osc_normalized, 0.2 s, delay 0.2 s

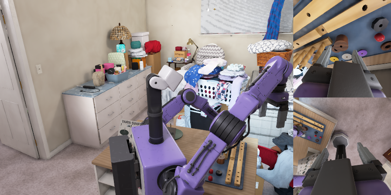R 497 -132 1339, 0 0 -100, 0 -100 0, 94. L 548 319 878, -7 24 -97, -96 -30 0, 68. Base. Camera -139 -860 1770, 17 92 -34, 98 -20 -6

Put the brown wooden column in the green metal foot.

[0.000, 0.000, 0.000, 0.000, 0.000, 0.000, -1.00, 0.001, -0.003, -0.002, -0.005, -0.001, 0.011, -0.45, 0.000, 0.000, 0.000]
